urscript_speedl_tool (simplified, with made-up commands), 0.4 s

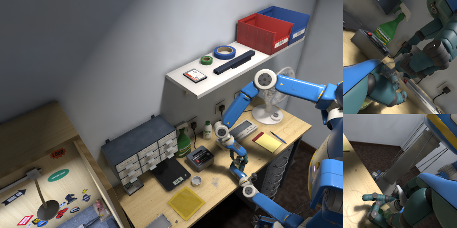R 267 1106 833, -1 100 0, 81 1 -59, 38, tips 15 20 124, 21 73 125, 4 73 125. L 295 1164 884, 42 3 91, 90 -8 -42, 0, tips 13 -42 122, 19 -35 76, 5 -33 74. Base. Camera 1975, -6 66 75, 100 9 0

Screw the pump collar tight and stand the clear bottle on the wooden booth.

right: speedl(in_tool([0.000, 0.000, 0.000, 0.00, 0.00, 0.00]), a=5)
right: rq_move(185)
right: set_thumb([0.000, 0.015, 0.000])
right: set_index([-0.002, -0.018, 0.000])
right: set_middle([0.000, -0.014, -0.002])
left: speedl(in_tool([0.000, 0.000, 0.000, 0.00, 0.00, 0.00]), a=5)
left: rq_move(255)
left: set_thumb([0.000, 0.000, 0.000])
left: set_index([0.000, 0.000, 0.000])
left: set_middle([0.000, 0.000, 0.000])
set_base([0.000, 0.000, 0.000])
